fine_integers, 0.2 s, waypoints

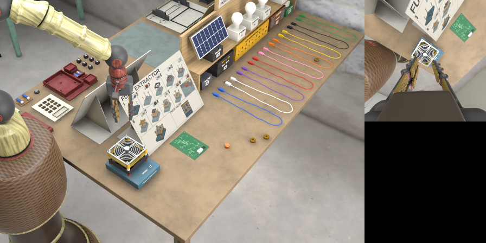R 338 -328 1096, -1 -1 -100, 53 -85 0, 39. Base. Camera -601 -1226 2323, 59 39 -70, 55 -83 0
33775,-32799,109649,30141,8622,-131,3919,0,0,0

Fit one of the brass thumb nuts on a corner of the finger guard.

41355,-28294,114458,29606,10595,-9,3920,8,13,-8
